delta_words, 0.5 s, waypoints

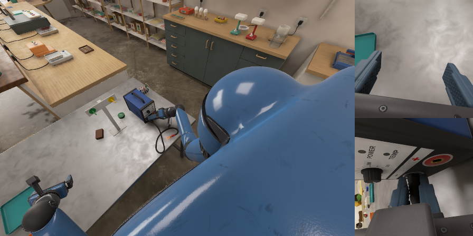R -189 758 548, -90 43 1, 39 81 44, 19. L -537 642 103, -57 67 48, 79 29 54, 94. Base. Camera 1617, 0 81 59, 100 0 0

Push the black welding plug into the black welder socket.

R right 0 tipnear 6 tipleft 5 open 15 L left 1 near 1 tipaway 0 B500500500
